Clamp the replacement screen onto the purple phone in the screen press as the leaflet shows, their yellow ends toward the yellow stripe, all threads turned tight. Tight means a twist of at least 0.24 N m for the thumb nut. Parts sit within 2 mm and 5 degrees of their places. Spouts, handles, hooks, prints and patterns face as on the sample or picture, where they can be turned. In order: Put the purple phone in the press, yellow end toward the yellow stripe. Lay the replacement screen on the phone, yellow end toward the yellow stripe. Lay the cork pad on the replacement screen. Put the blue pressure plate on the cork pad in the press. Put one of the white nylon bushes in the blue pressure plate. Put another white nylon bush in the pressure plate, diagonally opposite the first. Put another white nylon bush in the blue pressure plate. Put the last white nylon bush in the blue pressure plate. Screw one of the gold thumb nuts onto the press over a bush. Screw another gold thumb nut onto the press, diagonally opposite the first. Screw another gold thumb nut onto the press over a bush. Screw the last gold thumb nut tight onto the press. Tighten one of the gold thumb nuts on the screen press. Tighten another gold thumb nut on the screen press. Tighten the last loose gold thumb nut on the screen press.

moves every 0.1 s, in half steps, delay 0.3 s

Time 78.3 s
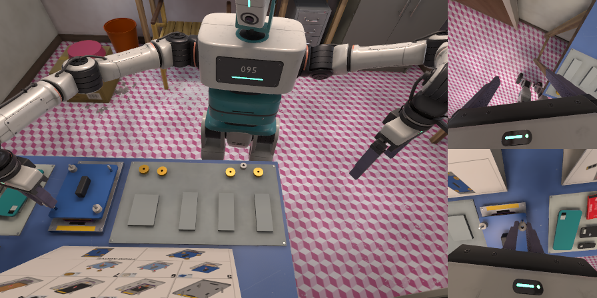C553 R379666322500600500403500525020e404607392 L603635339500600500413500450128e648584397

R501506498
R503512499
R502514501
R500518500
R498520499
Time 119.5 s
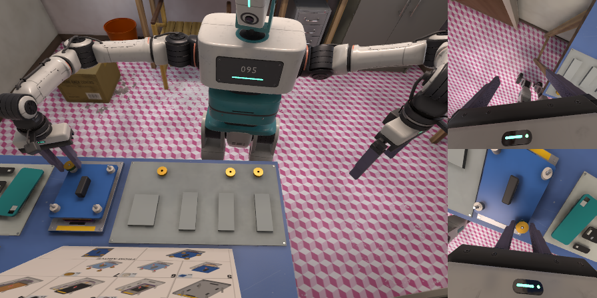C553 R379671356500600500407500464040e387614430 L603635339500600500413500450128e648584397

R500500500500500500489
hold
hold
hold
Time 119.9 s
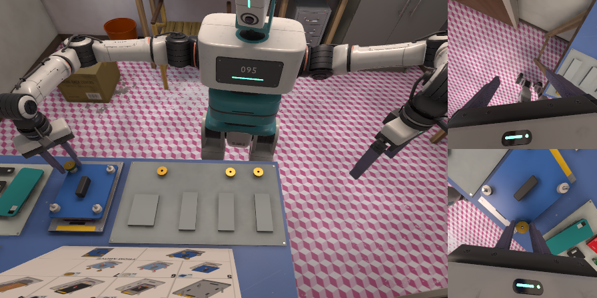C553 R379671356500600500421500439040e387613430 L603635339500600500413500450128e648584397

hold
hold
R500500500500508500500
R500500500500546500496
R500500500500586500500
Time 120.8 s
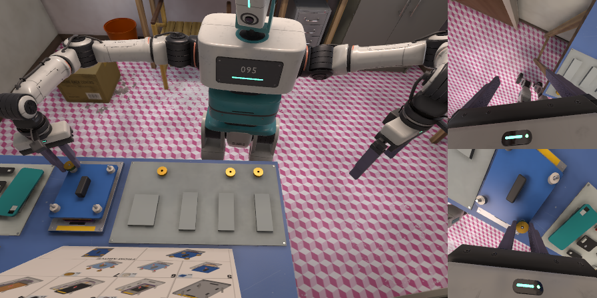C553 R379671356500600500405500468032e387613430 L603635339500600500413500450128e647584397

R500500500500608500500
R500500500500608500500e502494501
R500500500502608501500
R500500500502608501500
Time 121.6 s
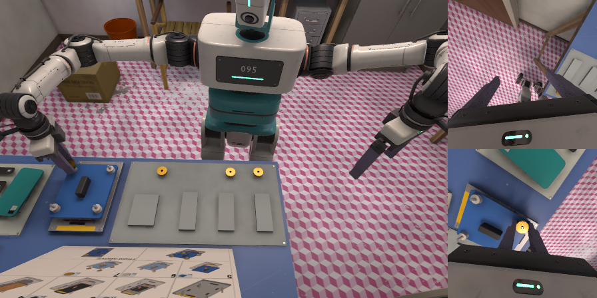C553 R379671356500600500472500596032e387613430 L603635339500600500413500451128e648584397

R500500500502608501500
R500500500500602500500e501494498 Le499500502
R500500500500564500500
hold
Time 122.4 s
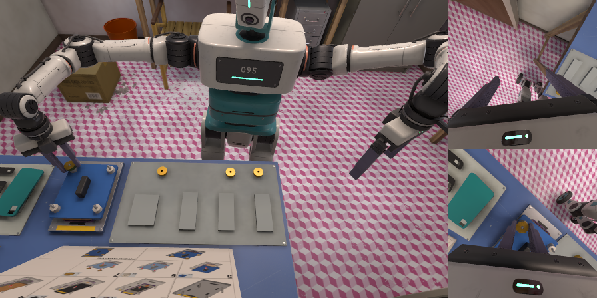C553 R379671356500600499585500553032e387613430 L603635339500600500413500450128e647584397

hold
hold
hold
hold
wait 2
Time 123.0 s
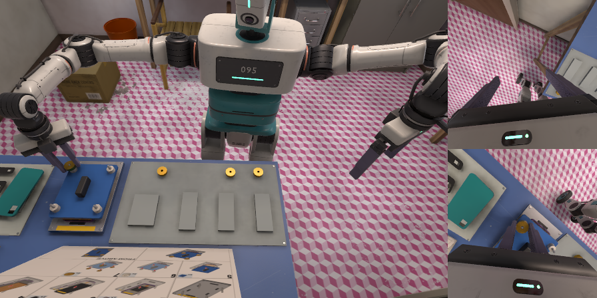C553 R379671356500600500585500552032e387613430 L603635339500600500413500450128e647584397

hold
R500488500
R503474499500496500500
R516464500499484502500
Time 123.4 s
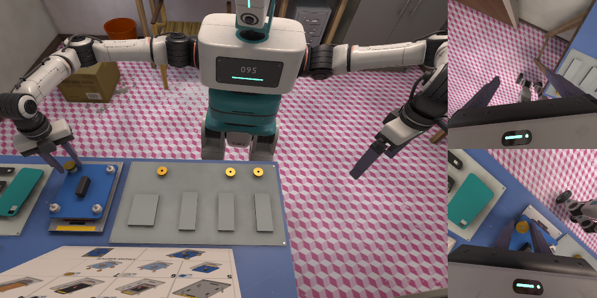C553 R379671356500600500585500552044e387613430 L603635339500600500413500450128e647584397

R535464503499468502500
R557476505500444500500
R575490505503422499500
R586498507503412499500
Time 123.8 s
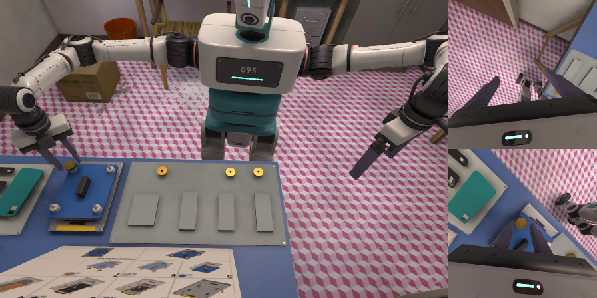C553 R382665356500600499581501559044e387612430 L603635339500600500413500450128e647584397

R586500507500410500500
R586500507500410500500
R586500507501408498500e503492486
R586502507501408498500e505490480
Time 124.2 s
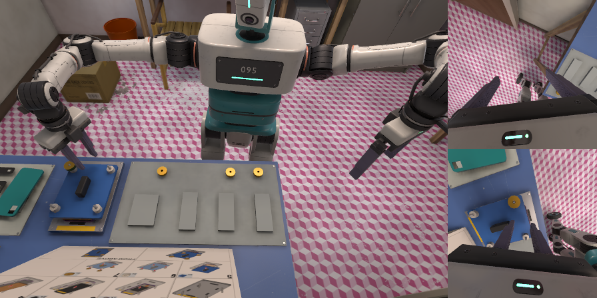C553 R398663357499600500535500594044e387612430 L603635339500600500413500450128e647584397

R586502507501410498500e506494473
R586504507501410498500e507492472
R584506506501410498500e510490466
R584510506501410498500e511498460
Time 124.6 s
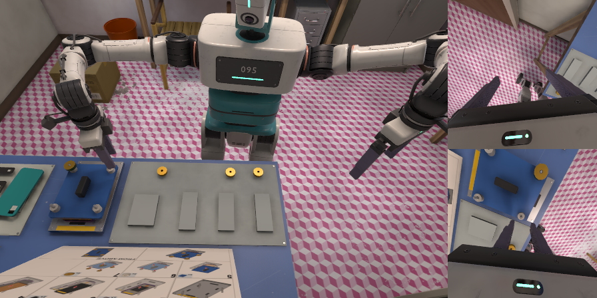C553 R417663359499600500467500594044e388611427 L603635339500600500413500450128e647584397

R582516505501410498500e513500457
R578528505501410498500e516498456
R570538505501412498500
R557546505501420498500
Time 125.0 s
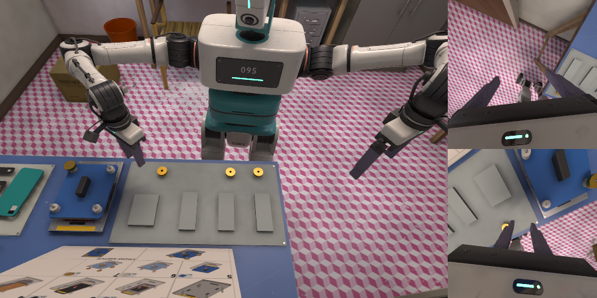C553 R435665360500600500414500552044e389610420 L603634339500600500413500451128e647584397

R539552504500432500500
R520546502498460499500
R506534501498484499500
R500518500
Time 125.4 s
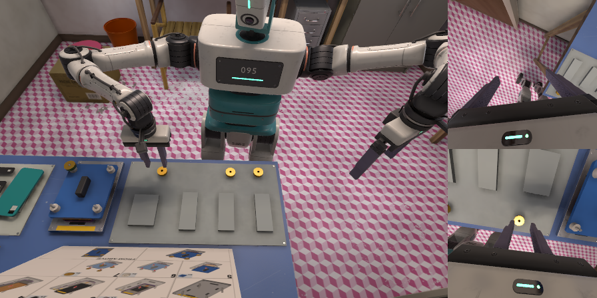C553 R449674361500600501400500491044e393611411 L603635339500600500413500450128e647584397

hold
hold
R498506499
R498512499
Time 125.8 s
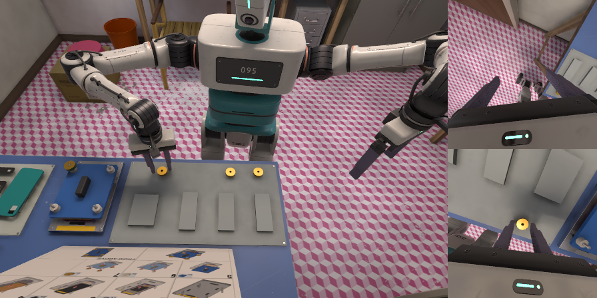C553 R451680361500600500402500479044e393614409 L603635339500600500413500450128e647584397

R500518500
R500520500
R500516500
R500512500
hold
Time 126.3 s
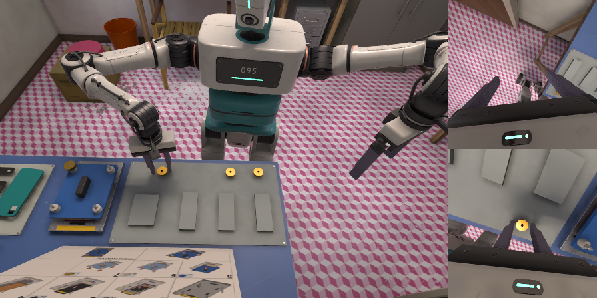C553 R451682361500600500402500479044e393614409 L603635339500600500413500450128e647584397

hold
R500500500500500500485
hold
hold
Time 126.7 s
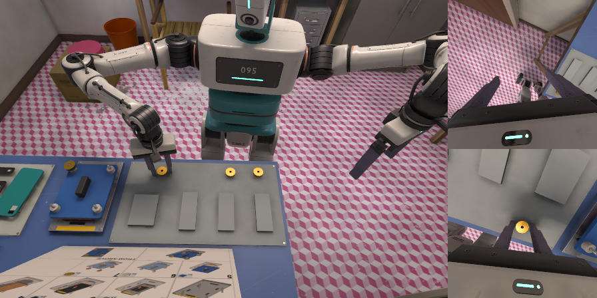C553 R450685361500600500402500479044e393615409 L603635339500600500413500450128e647584397

hold
hold
hold
hold
R501500498500500500496
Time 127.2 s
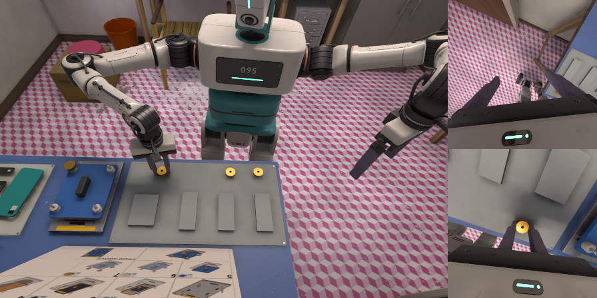C553 R450685361500600500402500479032e393615409 L603635339500600500413500450128e647584397

hold
R500500500
hold
R500498500
R500488500500498500500
R498472499500494500500
R496452495500472500500
R490438490500448500500
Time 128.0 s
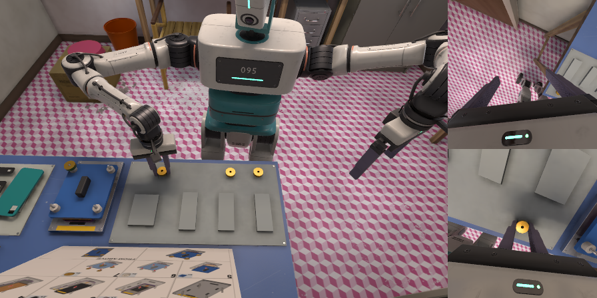C553 R451685361500600500402500479032e393615409 L603635339500600500413500450128e647584397

R482438483502428501500e500476500
R473444474502414501500e501478498
R463454463500408500500e501488498
R456464457500408500500e502494497
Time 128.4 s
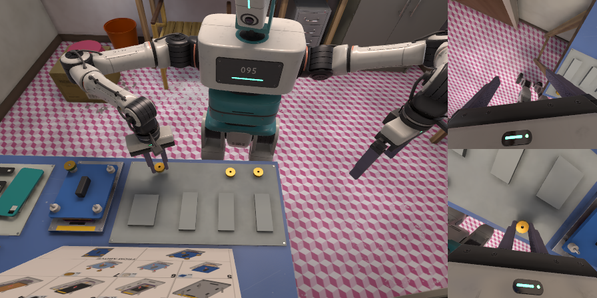C553 R450676360500600499409500459032e393613409 L603635339500600500413500450128e647584397

R451474452500408500500e504494493
R450482449499406502500
R447490447499406502500
R444496448497406501500
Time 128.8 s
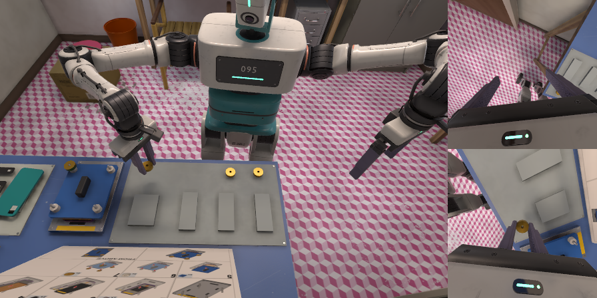C553 R442665352501600500453501412032e393609409 L603635339500600500413500450128e647584397

R447498447498406499500
R447500447497406501500e510496483
R447502447499406502500e514496476
R447502447497408501500e516498472
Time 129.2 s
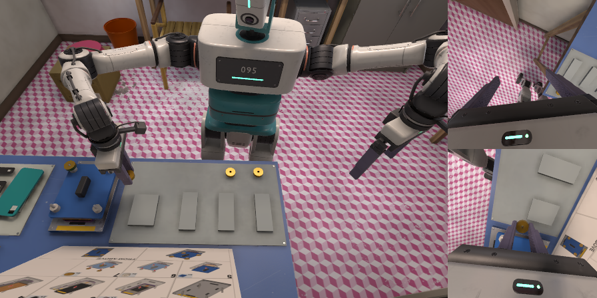C553 R430663341501600501521501402032e395610406 L603635339500600500413500450128e647584397

R447506447497410501500e516496475
R450508449497414501500
R463510463499438502500
R478512478499466502500
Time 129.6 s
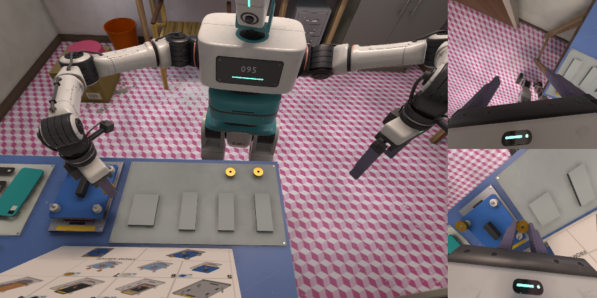C553 R419663330501600501579500438032e398609400 L603635339500600500413500451128e647584397

R490508490499484502500
hold
hold
R500500500
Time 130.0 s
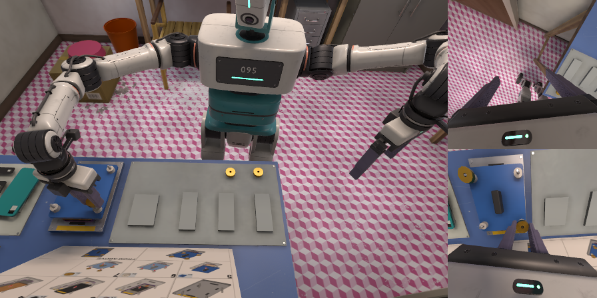C553 R410665322500600500598500480032e401609395 L603635339500600500413500450128e647584397

hold
R500502500
R501506498
R501508498
R501510498
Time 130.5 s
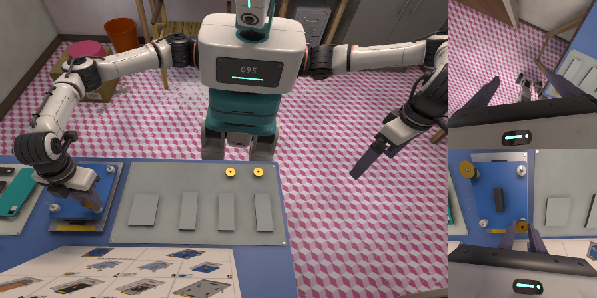C553 R410666321500600500598500482032e401610395 L603635339500600500413500450128e647584397

R502514501
R502516501
R500514500
R500510500
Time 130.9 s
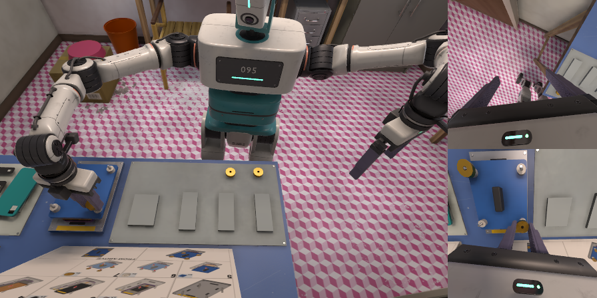C553 R410667321500600500598500482032e402610395 L603635339500600500413500450128e647584397

R500506500
hold
hold
R500502500500544500500
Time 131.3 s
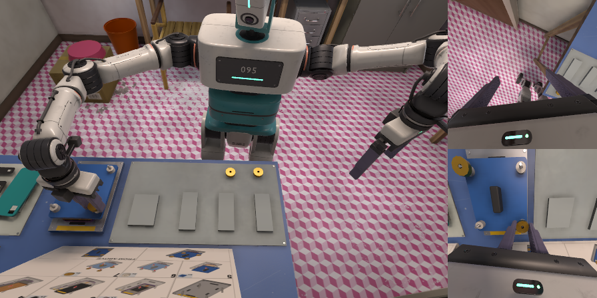C553 R410670321500600500598500482032e401612395 L603635339500600500413500450128e647584397

R500502500500590500500
R500502500500606500500e500498500
R500502500500608500500
R500502500500608500500
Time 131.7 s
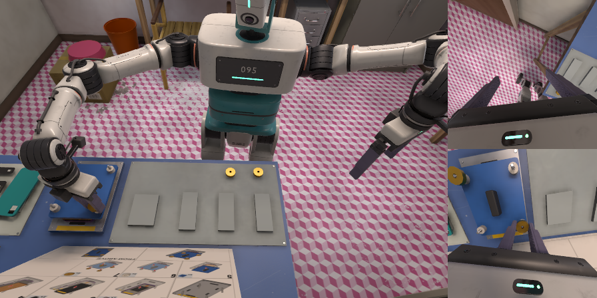C553 R410670321500600500595500470032e401612395 L603635339500600500413500450128e647584397

R500502500500608500500
R501502498500608500500e500498500
R501502498500608500500
R501502498499608502500
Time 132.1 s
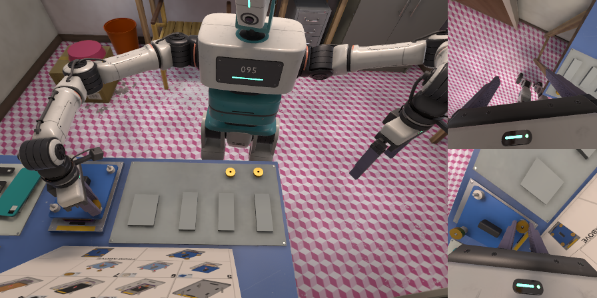C553 R410670321500600500535500406032e401612395 L603635339500600500413500450128e647584397

R501502498500608500500e501496498
R501502498500608500500
R501502498499608502500
R501502498500608500500
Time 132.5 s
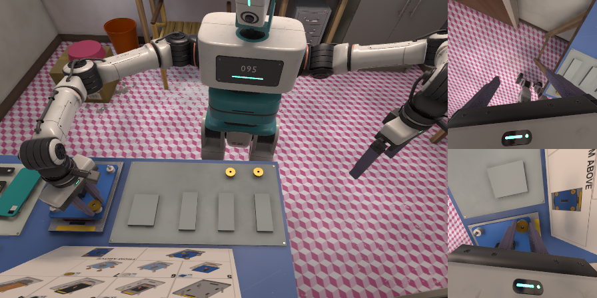C553 R410670322500600500457500410032e401612395 L603635339500600500413500450128e648583397

R501502498500610500500
R499502497500610500500e501494498
R499502497500608500500
R499502497500608500500
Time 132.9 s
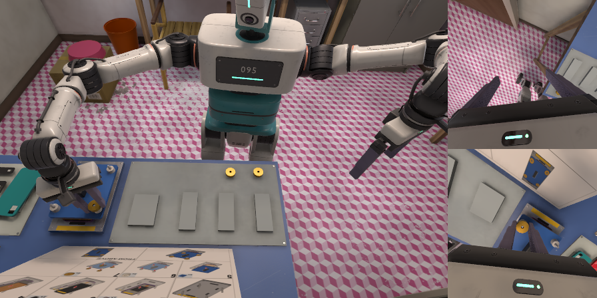C553 R410670322500600500405500470032e401612396 L603634339500600500413500450128e647584397

R499502497500608500500
R499502497500608500500
R499502497500608500500e501496498
R499502497500608500500
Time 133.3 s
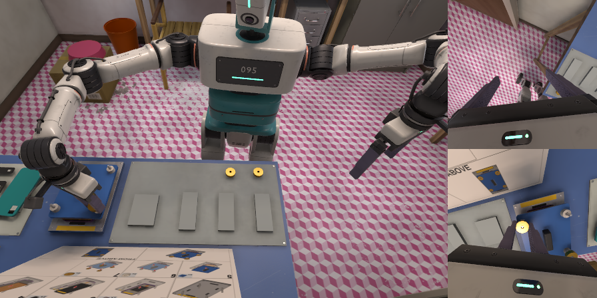C553 R410670322500600500413500548032e401612396 L603635339500600500413500450128e647584397

R499502497500608500500
R498502499500608500500
R498502499500608500500e500496500
R498502499500610500500
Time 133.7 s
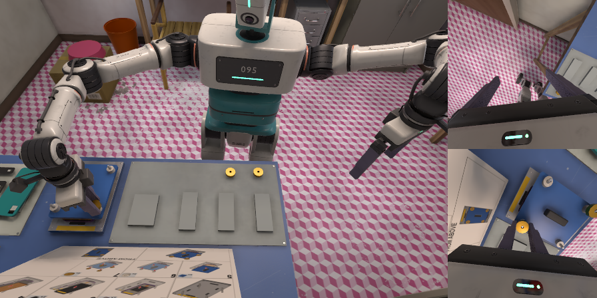C553 R410670321500600500475500597032e401611396 L603634339500600500413500451128e647584397

R498502499500610500500
R498502499500608500500
R498502499500600500500
R498502499500564500500e501496498
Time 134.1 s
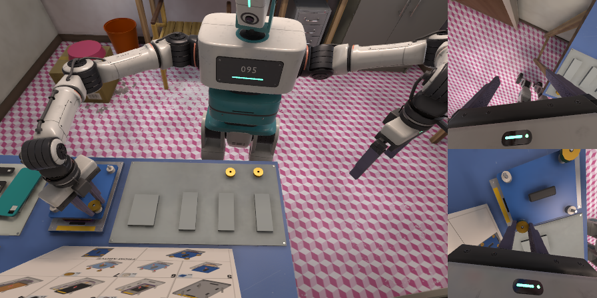C553 R410671321500600500553500585032e401611396 L603635339500600500413500450128e647584397

hold
hold
R500502500500500500500
hold
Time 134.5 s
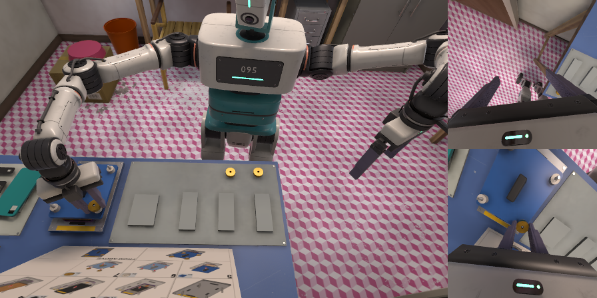C553 R410671321500600500591500542032e401612395 L603635339500600500413500450128e647584397

hold
R500504500500500500510
R500504500500500500508
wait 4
R500498500500492500500
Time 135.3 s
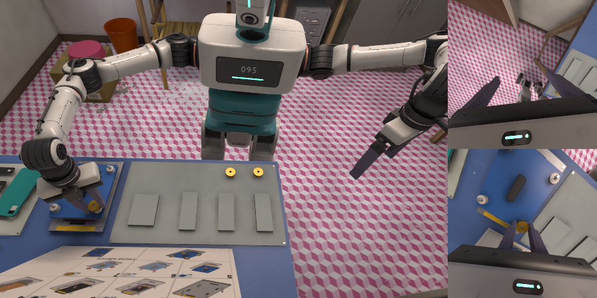C553 R410671321500600500591500541033e401611395 L603635339500600500413500450128e647584397

R500498500500454500500
R500498500500414500500
R500500500500396500500
R500500500500392500500e500494500
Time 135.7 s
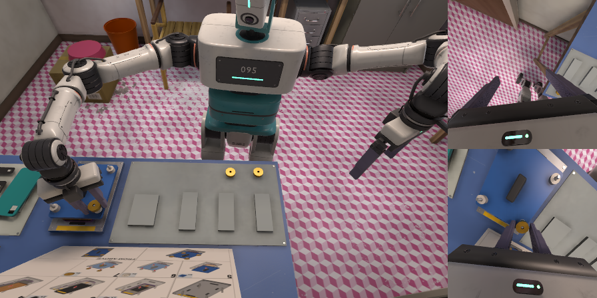C553 R410671321500600500590500543040e401611396 L603635339500600500413500450128e647584397

R500500500500392500500
R500498500500392500500
R500500500500392500500
R500502500502392501500
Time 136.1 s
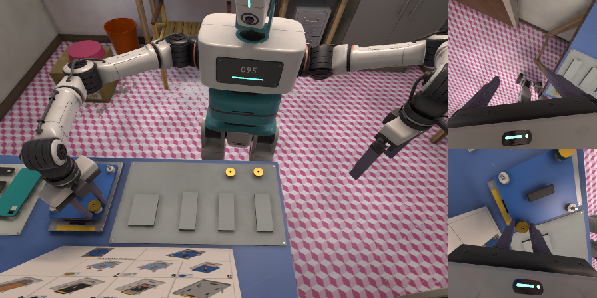C553 R410671321500600500540500592040e401611396 L603635339500600500413500450128e647584397

R500500500502392501500e503496495
R500500500501390498500
R500498500501390498500
R500500500500392500500
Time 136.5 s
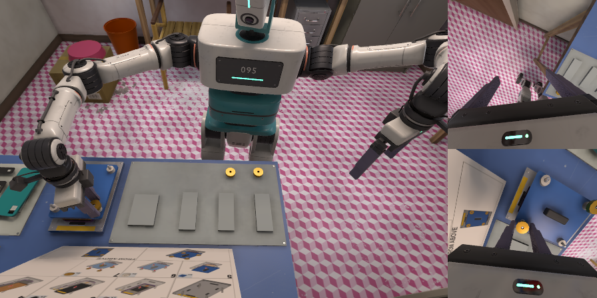C553 R410671321500600500461500592040e401612396 L603635339500600500413500450128e647584397

R500500500500392500500e501494498
R500502500500392500500
R500500500500392500500
R500500500500392500500
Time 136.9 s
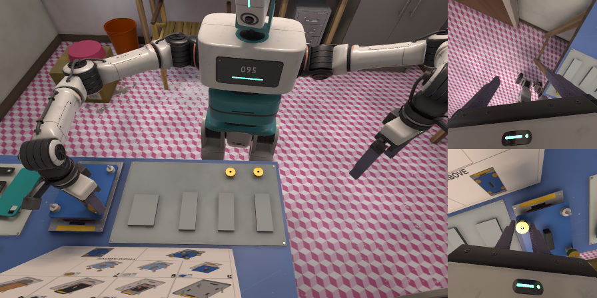C553 R410671321500600500406500534040e401612395 L603635339500600500413500450128e647584397

R500498500500392500500
R500500500500390500500e500498500
R500500500500390500500
R500500500500392500500
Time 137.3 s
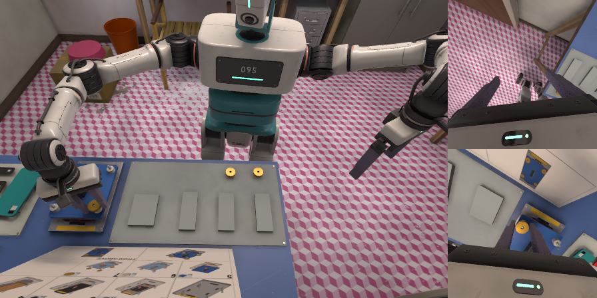C553 R410671321500600500410500456040e401612395 L603635339500600500413500450128e647584397

R500500500500392500500
R500500500498392499500e498494503
R500500500498392499500
R500498500500392500500
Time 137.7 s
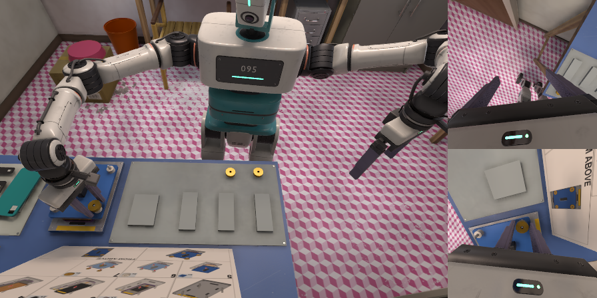C553 R410671321500600501471501404040e401612395 L603635339500600500413500450128e648583397

R500498500500392500500
R500500500500392500500
R500500500500390500500e500496500
R500502500500398500500
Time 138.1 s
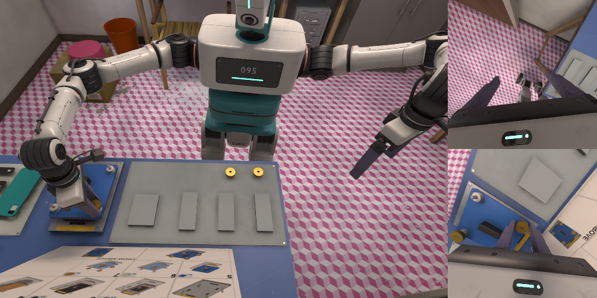C553 R410671321500600500550500413040e401612395 L603634339500600500413500450128e647584397

R500500500500436500500
hold
hold
R500500500500500500489
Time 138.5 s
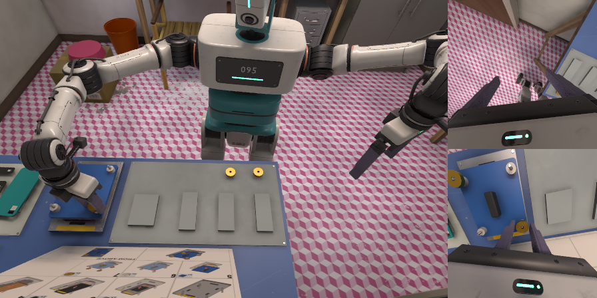C553 R410671321500600500597500475040e401612395 L603634339500600500413500451128e647584397

hold
hold
hold
R500500500500508500500
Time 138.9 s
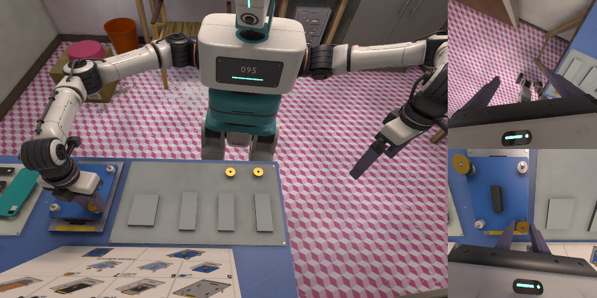C553 R410671321500600500599500485040e401612395 L603635339500600500413500450128e647584397

R500500500500546500500
R500500500500586500494
R500500500500606500500e500494500
R500500500500608500500
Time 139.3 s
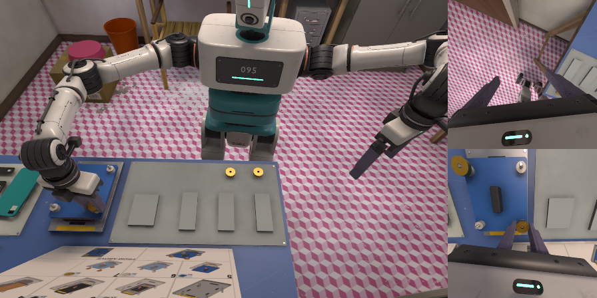C553 R410671321500600500598500478033e401612395 L603635339500600500413500450128e647584397

R500500500500608500500
R500500500500608500500
R501500498500608500500
R501500498499610502500e501498498
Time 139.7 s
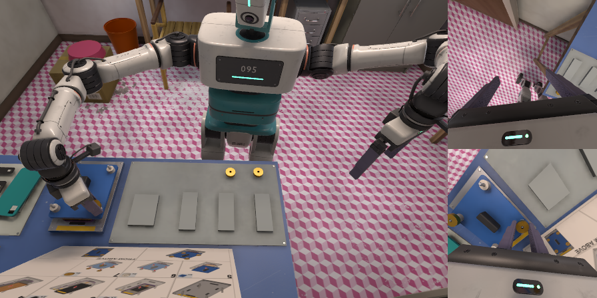C553 R410671321500600500555500416033e401611395 L603635339500600500413500451128e647583397

R501500498499610502500
R501500498500608500500
R501500498500608500500e501498498
R501500498500608500500
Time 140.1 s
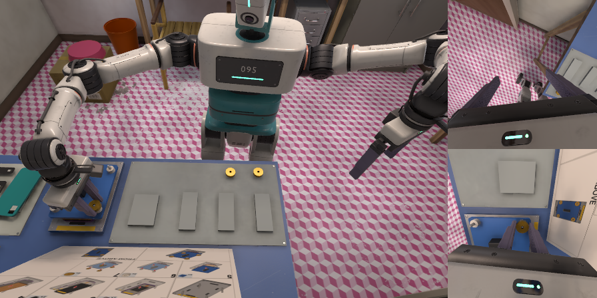C553 R410671321500600500476500403033e401612395 L603635339500600500413500450128e647584397

R501500498500608500500
R501500498500608500500e501496498
R499500497500610500500
R499500497500610500500
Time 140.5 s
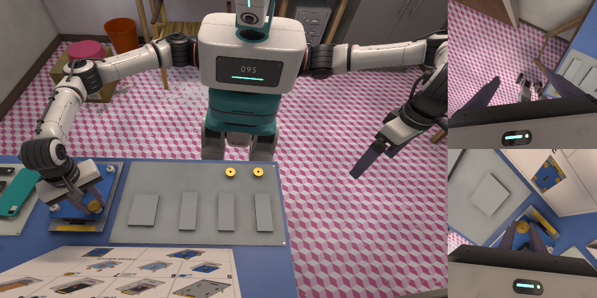C553 R410671322500600500413500450033e401612395 L603634339500600500413500451128e647584397

R499500497500608500500
R499500497500608500500e501496498
R499500497500608500500
R499500497500610500500
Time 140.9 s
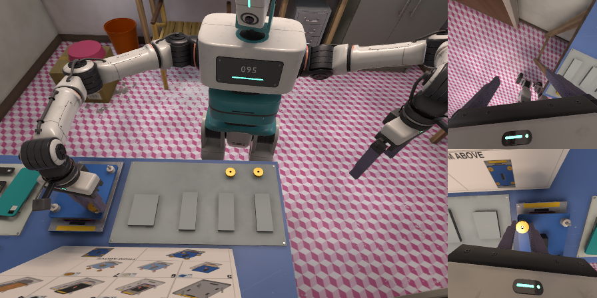C553 R410671322500600500404500529033e401612395 L603635339500600500413500450128e647584397

R499500497500610500500
R499500497500608500500e501494498
R498500499500608500500
R498500499502608501500
